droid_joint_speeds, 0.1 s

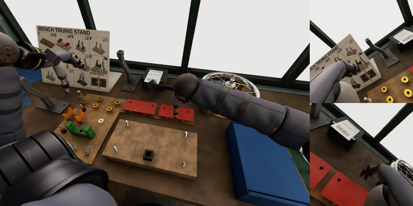R joints 85 -6 -89 86 49 -78 73, 503 192 63, 1 1 -100, 93 36 2, 85, tips 15 -3 124, 23 97 125, 6 97 125, -10 40 66, -22 39 60. L joints -17 51 75 135 64 -108 19, 299 520 201, 19 9 -98, -89 -41 -21, 96, tips 15 12 123, 21 -106 124, 4 -106 125, -13 -107 122, -28 -104 102. Torso joints 529. Base. Head 34 45. Camera 117 46 492, 58 39 -71, 56 -83 0

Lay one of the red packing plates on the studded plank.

[-0.10, 0.00, -0.07, -0.05, -0.10, 0.09, 0.01, 0.11, 0.000, 0.000, 0.000, 0.000, 0.000, 0.000, 0.000, 0.000, 0.000, 0.000, 0.000, 0.000, 0.000, 0.000, 0.000, 0.00, 0.01, -0.01, 0.00, 0.00, 0.00, 0.01, 0.00, 0.000, 0.000, 0.000, 0.000, 0.000, 0.000, 0.000, 0.000, 0.000, 0.000, 0.000, 0.000, 0.000, 0.000, 0.000, -0.001, 0.000, 0.000, 0.00, 0.00, 0.00]
